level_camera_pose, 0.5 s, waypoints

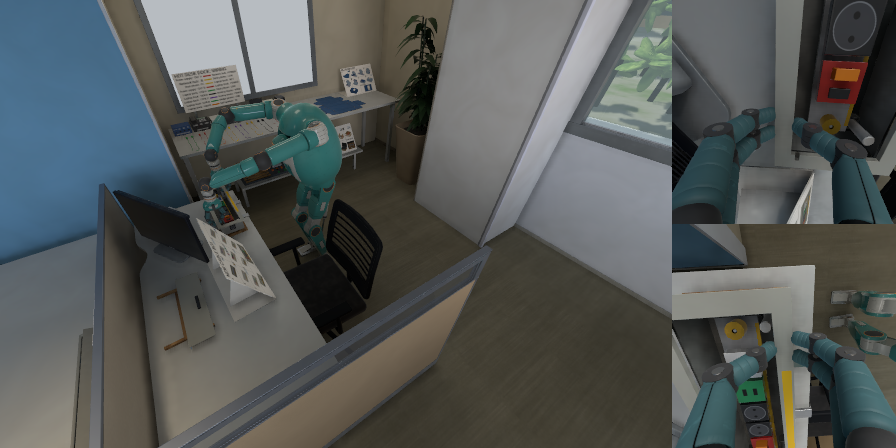R -729 982 1473, 4 100 3, 85 -5 53, 14, tips 0 -16 145, 12 15 146, -12 15 146. L -673 983 1153, -6 100 -5, 85 8 52, 14, tips 0 16 145, 12 -15 146, -12 -15 147. Base. Camera 1815, -2 66 75, 100 3 0
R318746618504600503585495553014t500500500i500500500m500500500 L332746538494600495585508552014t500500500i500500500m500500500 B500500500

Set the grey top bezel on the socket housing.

R318746618504600503585495552000t500518492i500484493m500484493 L332746538494600495585508552000t500481491i500517493m500515495
